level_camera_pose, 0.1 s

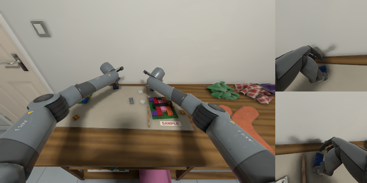R 133 464 668, -22 96 17, 61 0 79, 36, tips 17 10 123, 27 82 124, 6 44 75, -13 40 66. L -176 442 689, 25 96 12, 48 -1 -88, 27, tips 17 -17 124, 26 -76 125, 6 -44 75, -13 -40 66. Base. Head 3 38. Camera 506, 0 61 79, 100 0 0
R533616417478596517561500579036t500500500i500500500m500500500r500500500 L456611422525596512548499412027t500500500i500500500m500500500r500500500 B500500500 E500500

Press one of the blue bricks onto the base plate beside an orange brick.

R533617417478596517561500579030t500504500i500495500r500500499 Lm500500499r500499499
